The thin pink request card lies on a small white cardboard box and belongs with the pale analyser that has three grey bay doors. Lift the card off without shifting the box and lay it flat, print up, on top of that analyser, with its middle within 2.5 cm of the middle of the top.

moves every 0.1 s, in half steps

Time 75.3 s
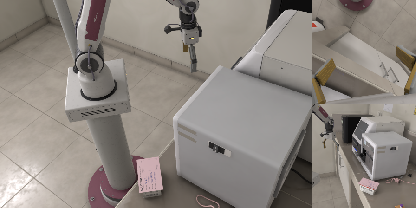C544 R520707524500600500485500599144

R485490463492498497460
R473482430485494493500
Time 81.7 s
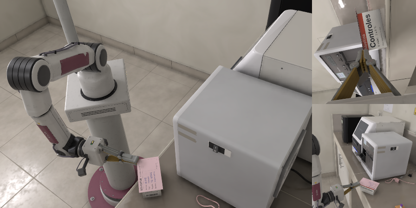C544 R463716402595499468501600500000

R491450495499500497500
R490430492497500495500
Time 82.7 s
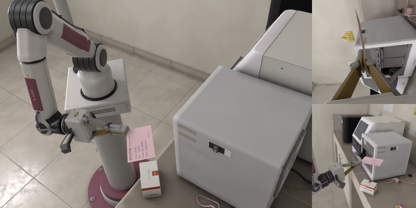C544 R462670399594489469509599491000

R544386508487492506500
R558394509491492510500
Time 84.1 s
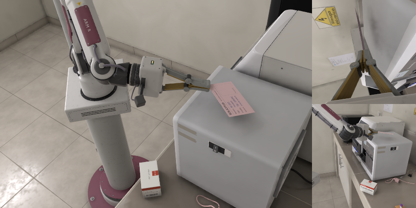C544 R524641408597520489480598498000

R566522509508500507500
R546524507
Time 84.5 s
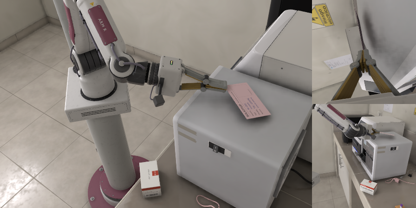C544 R534645409597524490477597502000

hold
R502506501
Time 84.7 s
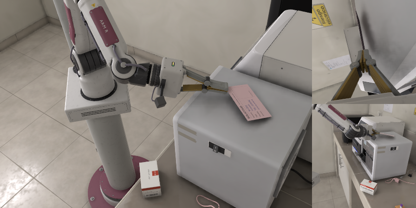C544 R535646409597524490476597502000

hold
hold
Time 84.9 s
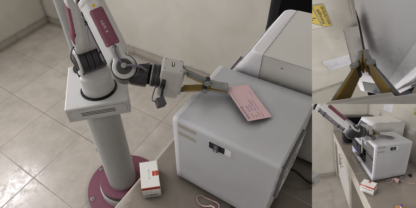C544 R535646409596524490476597502000

hold
R500500500500502500510
R500500500502502501508
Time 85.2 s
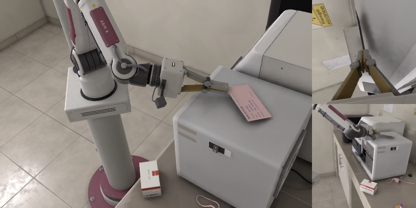C544 R535646409596524489476597502000

hold
R500500500500500500500
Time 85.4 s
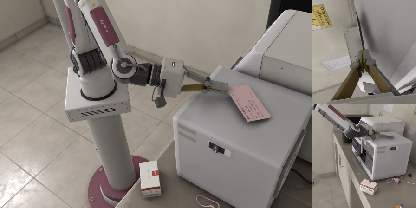C544 R535646409596524489476597503000

hold
hold
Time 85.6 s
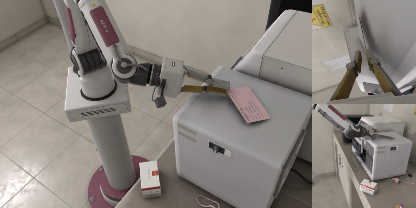C544 R535646409596524489476597503014

R500500500501498503500
R500504500501498515500
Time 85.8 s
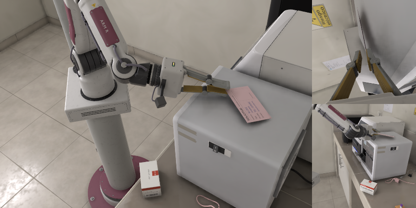C544 R535646410596525489476597503014

R500508500503500528500
R502510501504500539500
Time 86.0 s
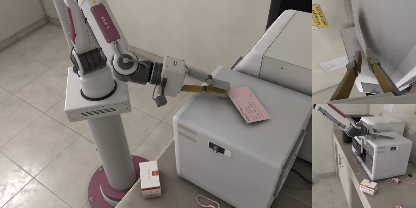C544 R535647410594532490468595503014

R500510500505500544500
R498508499505500544500
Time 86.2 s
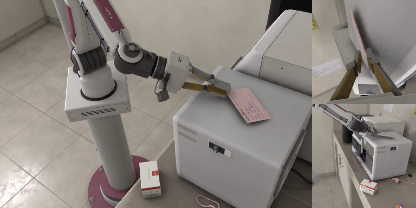C544 R535648410589544491456590505014

R496504501505500542500
R487500500504502533500
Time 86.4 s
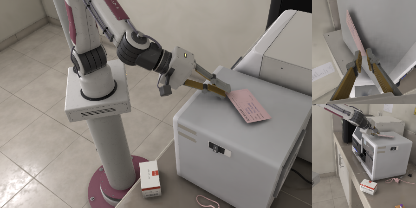C544 R535648410583556492445583506014

R478500501503502524500
R463492503
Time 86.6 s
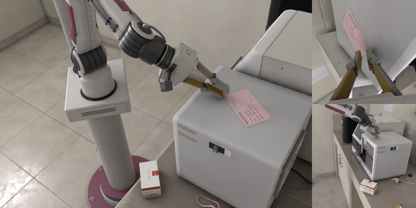C544 R533648410578562491438578507014

R452480505501500504540
R437458506499500497540
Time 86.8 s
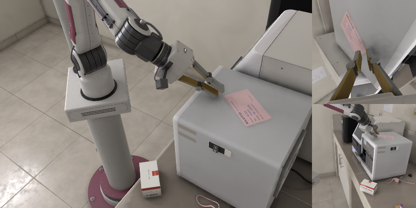C544 R529647410576564491437577507014

R430440508499500491540
R430432506500500487540
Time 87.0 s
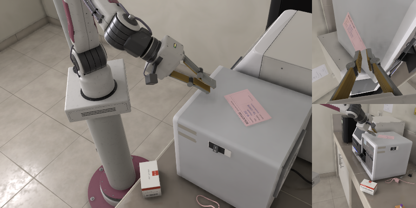C544 R523642411578562491438578507014

R441436506498500487540
R463456505499498491533
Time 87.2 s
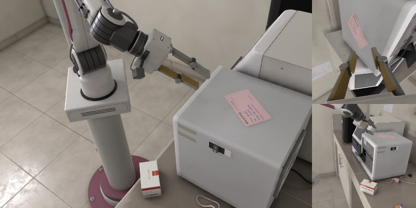C544 R517636411580559491442581507053

hold
hold
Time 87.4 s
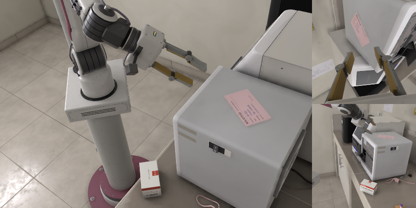C544 R515633412582557491443582506054

hold
hold
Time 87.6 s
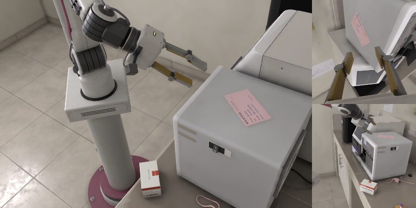C544 R515633412582557491443582506060

R500500500
hold
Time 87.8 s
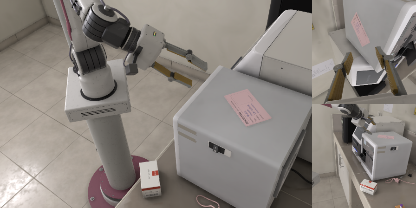C544 R515633412582557491443582506060

hold
hold
